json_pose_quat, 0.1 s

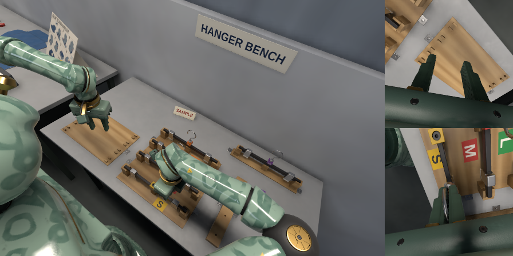R 357 -146 145, 0 -1 -100, 100 0 0, 3. L 373 201 210, 0 0 -100, -50 87 0, 40. Base. Camera 168 -259 751, 60 26 -76, 53 -83 14
{"right": {"position": [0.357, -0.146, 0.145], "rotation": [0.004, 0.709, 0.706, -0.003], "gripper": 0.003}, "left": {"position": [0.373, 0.201, 0.210], "rotation": [0.002, 0.259, -0.966, -0.001], "gripper": 0.040}, "base": [0.000, 0.000, 0.000]}

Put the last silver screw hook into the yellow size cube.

{"right": {"position": [0.356, -0.096, 0.146], "rotation": [0.001, 0.709, 0.705, 0.000], "gripper": 0.000}, "left": {"rotation": [0.002, 0.258, -0.966, 0.000]}}
